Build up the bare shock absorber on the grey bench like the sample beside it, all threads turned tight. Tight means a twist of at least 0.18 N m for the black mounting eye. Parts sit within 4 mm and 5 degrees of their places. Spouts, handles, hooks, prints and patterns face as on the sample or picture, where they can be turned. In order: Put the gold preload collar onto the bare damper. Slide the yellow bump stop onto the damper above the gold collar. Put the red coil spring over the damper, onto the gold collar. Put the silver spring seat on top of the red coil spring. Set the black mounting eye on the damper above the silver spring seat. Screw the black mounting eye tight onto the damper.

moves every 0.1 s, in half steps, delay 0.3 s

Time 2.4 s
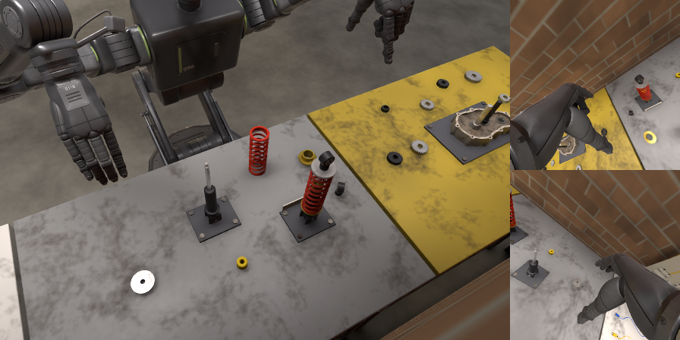C554 R439624350500600500549500413096t515488623i521606624m504606625r487607622l472604602e370623394 L560602403500600500451500587072t515512623i515395624m506456581r490460575l479461578e563599486

L499508504499500502500t500492501i500512501
L500522507498502503500t500488501i500515501
L502544508497504508500t500487501i500511500
L502564511495504511500i500511500
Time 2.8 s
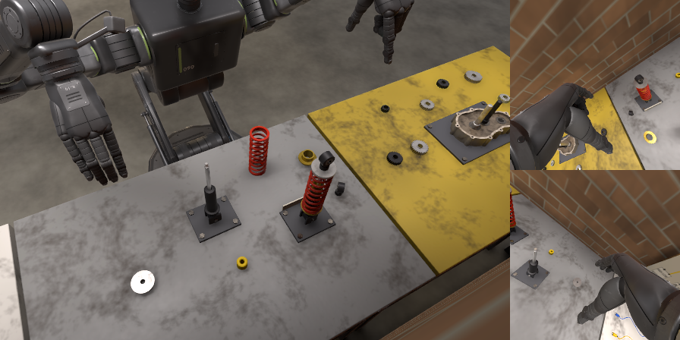C554 R439624349500600500549500413096t515488623i521606624m504606625r487607622l472604602e370623394 L560602403500600500451500587068t515511623i515399625m506457575r490460567l479461561e563599486

L503584514494506516500i500505500
L502594516492508519500t500497498i500504500e556562545
L501604517491510520500t500492499i500502500
L501604517493510522500t500496500i500507499
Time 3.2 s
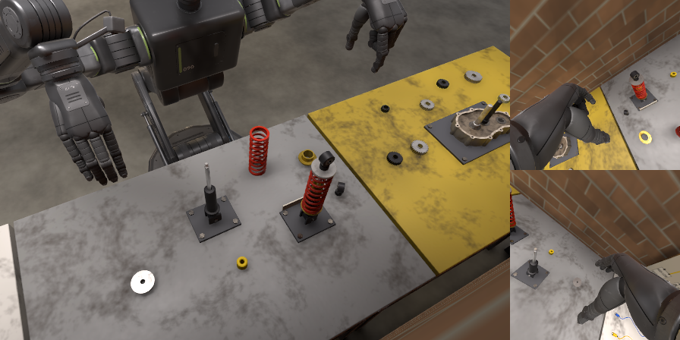C554 R439624349500600500549500413096t515488623i521606624m504606625r487607622l472604602e370623394 L559612404494600498453499588045t515496626i515416626m506456574r490459566l479461560e570605489

L501606517492510523500t501482499i502521497m500500497r500500498l500500498
L500606514492508523500t500497500i500499500m501500500r500501500l500501500
L499606516490508522500m500500501e529568553
L499604516490510522500r500500501
